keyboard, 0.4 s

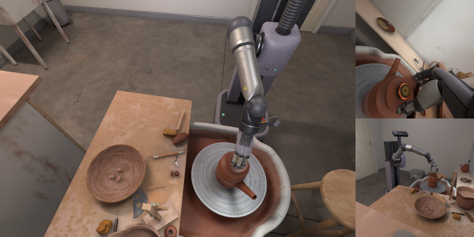R 214 637 254, 0 100 0, -33 0 -94, 67, tips 12 -1 105, 18 79 106, 3 78 106, -11 75 103. Camera 819, -2 83 55, 100 2 0

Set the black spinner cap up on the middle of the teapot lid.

> d10 r40 w56 z4 ring 0 4 -1
